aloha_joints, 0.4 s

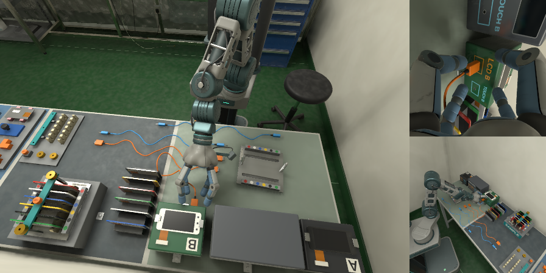R joints -48 58 10 132 -17 -12 20, 657 129 70, 78 14 -61, 59 -51 63, 69, tips 0 -36 158, 50 0 160, 0 52 160, -38 0 158. Torso joints 519. Base. Camera 821 217 689, -51 -18 -84, -34 94 0
[-0.832, 1.018, 0.177, 2.307, -0.292, -0.214, 0.354, 0.43, 0.000, -0.036, 0.158, 0.050, 0.000, 0.160, 0.000, 0.052, 0.160, -0.038, 0.000, 0.158, 0.519, 0.000, 0.000, 0.000]

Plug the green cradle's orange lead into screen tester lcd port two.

[-0.607, 1.012, 0.154, 2.315, -0.660, 0.001, 0.016, 0.33, 0.000, -0.036, 0.158, 0.037, 0.000, 0.158, 0.000, 0.036, 0.157, -0.037, 0.000, 0.157, 0.519, 0.000, 0.000, 0.000]
